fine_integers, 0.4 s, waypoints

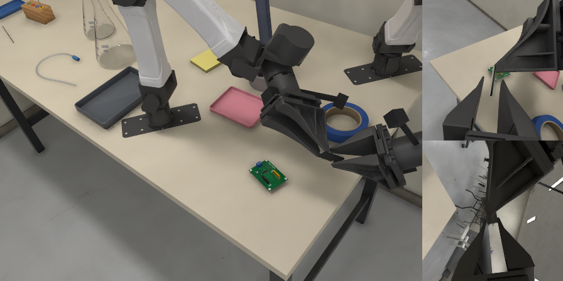R 374 -19 136, 98 -6 -20, 20 53 82, 17. L 390 5 124, -29 -85 -44, -96 26 12, 28. Camera 798 -251 678, -68 6 -73, 21 97 -11
37381,-1875,13569,9248,15701,6693,1729,39038,524,12395,13370,-16205,6893,2845

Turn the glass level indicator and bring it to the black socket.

37381,-1892,13585,9259,15689,6710,1632,39037,527,12391,13472,-16146,6984,2048
